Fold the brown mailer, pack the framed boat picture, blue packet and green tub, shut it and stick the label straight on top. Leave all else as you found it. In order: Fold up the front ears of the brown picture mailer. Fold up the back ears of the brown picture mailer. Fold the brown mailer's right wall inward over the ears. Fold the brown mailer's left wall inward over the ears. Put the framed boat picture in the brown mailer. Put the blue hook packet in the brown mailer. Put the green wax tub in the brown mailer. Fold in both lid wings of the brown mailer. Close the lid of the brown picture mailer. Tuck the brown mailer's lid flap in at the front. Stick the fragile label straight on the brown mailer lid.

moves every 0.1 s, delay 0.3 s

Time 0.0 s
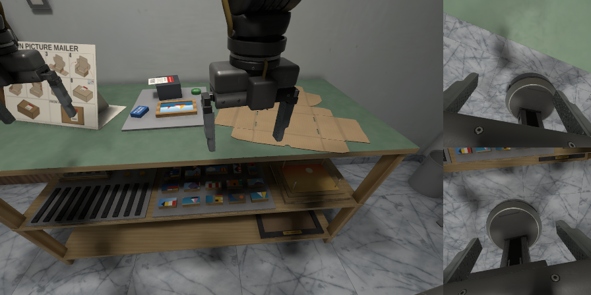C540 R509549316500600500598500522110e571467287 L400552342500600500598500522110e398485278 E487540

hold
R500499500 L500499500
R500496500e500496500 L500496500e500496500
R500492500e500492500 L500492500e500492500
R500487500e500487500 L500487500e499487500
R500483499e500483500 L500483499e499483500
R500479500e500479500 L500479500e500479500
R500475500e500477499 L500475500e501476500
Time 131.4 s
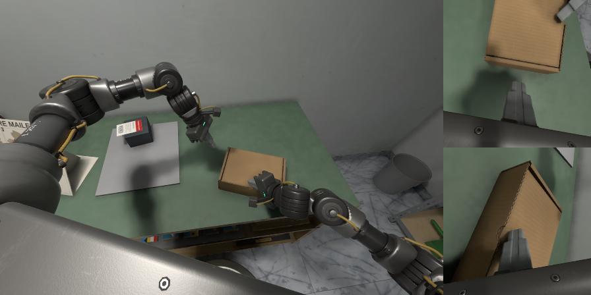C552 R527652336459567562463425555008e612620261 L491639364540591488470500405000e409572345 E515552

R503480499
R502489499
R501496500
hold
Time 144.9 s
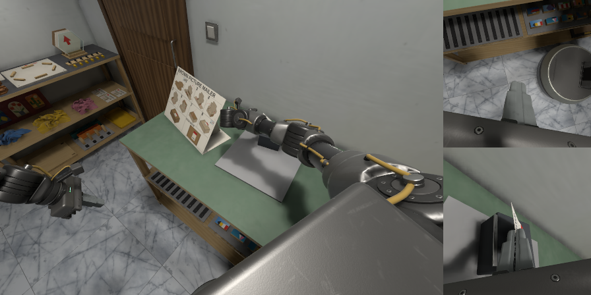C548 R550641428579541546553417483000e561599351 L402641320537591520546500411000e357573249 E470548

R500499500500501499500
hold
hold
R484499492497490502500
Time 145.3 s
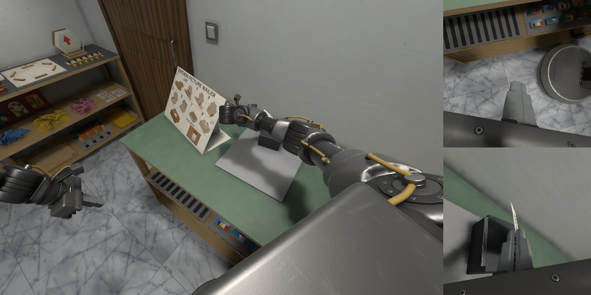C548 R550637427580539544550415485000e561598351 L402641320537591520546500411000e357573249 E470548

R469498484493480504500
R459498478490474505500e517519486
R459497477490474504500
R459498477491474504500
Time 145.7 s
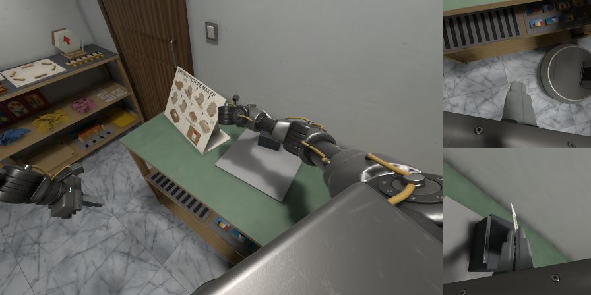C548 R544637424574543552553416494000e564600349 L402641320537591520546500411000e357573249 E470548

R461499477491474503500
R463500475491473501500
R465500473492473500500
R466501472493473499500
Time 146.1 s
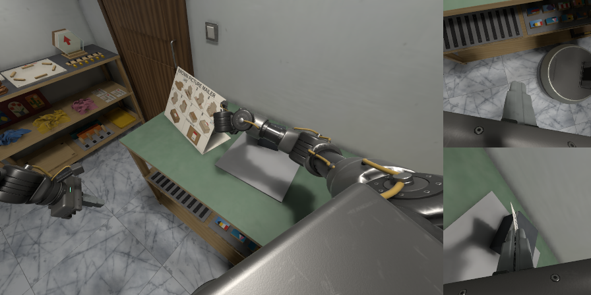C548 R529636416550554568555420524000e568608344 L402641320537591520546500411000e357573249 E470548

R468501472493473499500
R467502470494473498500
R467502468495472498500
R465502467496472498500
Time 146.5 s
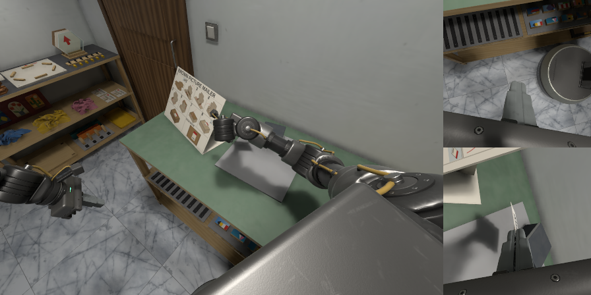C548 R515636406524561575541423549000e570616337 L402641320537591520546500411000e357573249 E470548

R464502465496472498500
R463502463497473498500
R462502462498472498500
R462501463499472499500
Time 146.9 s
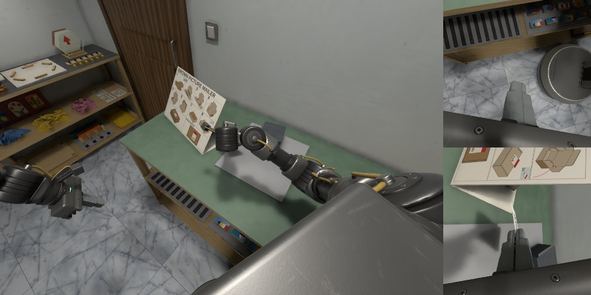C548 R502637393498566575517426565000e569625326 L402641320537591520546500411000e357573249 E470548

R463501463501472500500
R464500465503473502500
R465499466506473503500
R466499468507473504500
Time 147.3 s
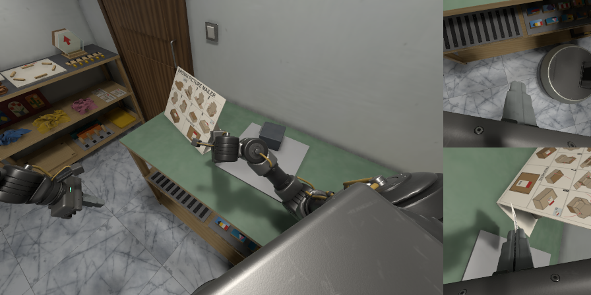C548 R487638379472567568490427568000e559636311 L402641320537591520546500411000e357573249 E470548

R468499469508473504500
R468500469508474506500
R468500466508474507500e514503490
R469501462509474509500e511507481
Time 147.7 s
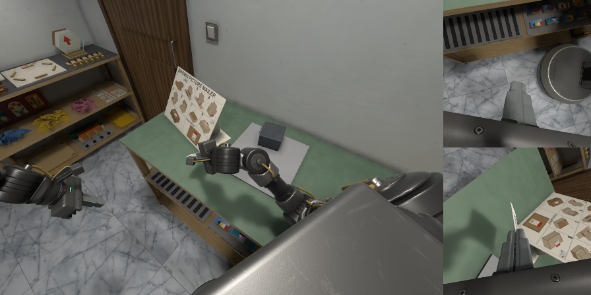C548 R473637366446560559471421554000e564637308 L402641320537591520546500411000e357573249 E470548

R472500461510476511500
R476502459512478514500
R478502457513480516500
R481502455513483518500
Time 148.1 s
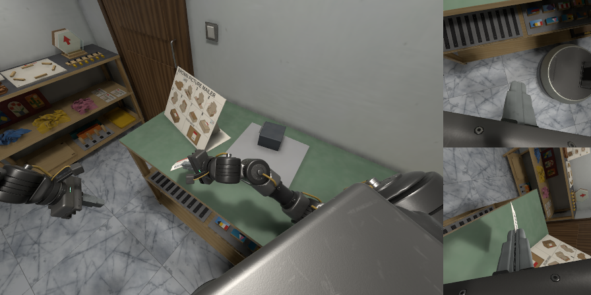C548 R463637355426549545465414536000e568638305 L402641320537591520546500411000e357573249 E470548

R483502455512485519500
R488502462510487517500
R492501472508490513500
R496501485504495507500
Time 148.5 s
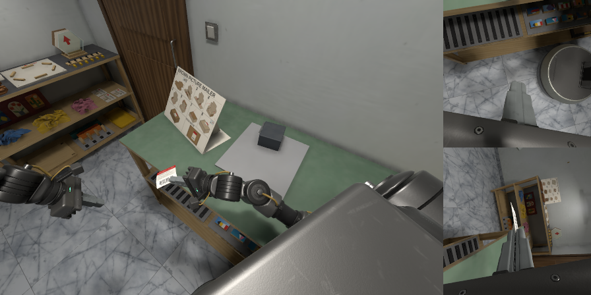C548 R453638336407522528480403510000e572642287 L402641320537591520546500411000e357573249 E470548

R498501494501498503500
hold
hold
hold
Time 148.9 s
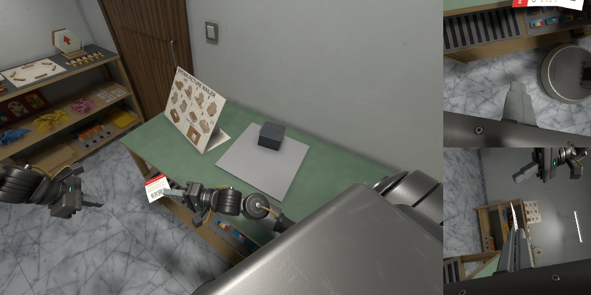C548 R451638328403509521492400502000e572643283 L402641320537591520546500411000e357573249 E470548

B500500499
B500500494
B500500487
B500500478
L501500501 B500500471
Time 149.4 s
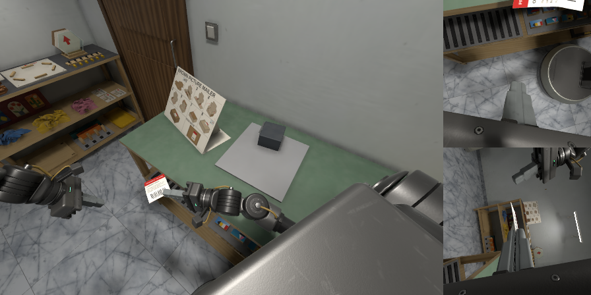C548 R451638328403509521492400502000e573643283 L402641320537591520546500411000e357573249 E470548

R501500501 B500500463
B500500456
B500500451
R501500500 L501499500 B500500445
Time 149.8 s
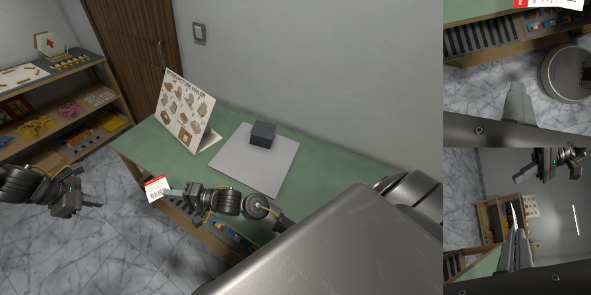C548 R451638328403509521492400502000e572643284 L402641320538591520546500411000e357573247 E470548

B500500438
L501500501 B500500433
L501500501 B500500428
R501500500 B500500423
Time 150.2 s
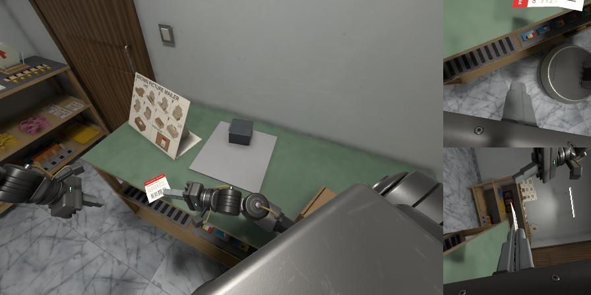C548 R451638329403509521491400502000e573643283 L402641320538591520546500411000e357573250 E470548

B500500420
B500500416
B500500414
L501500500 B500500412
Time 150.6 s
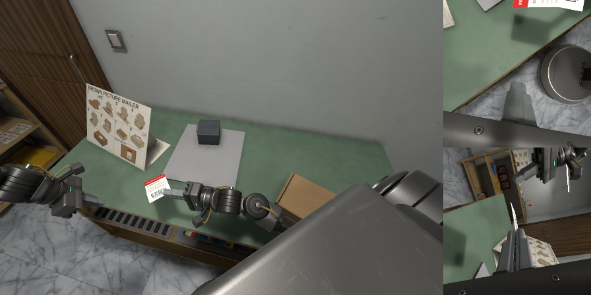C548 R451638329403509521491400502000e573643283 L402641321538591520546500411000e357573250 E470548

R501499500500501500500 B500500410
B500500411
B500500410
B500500410
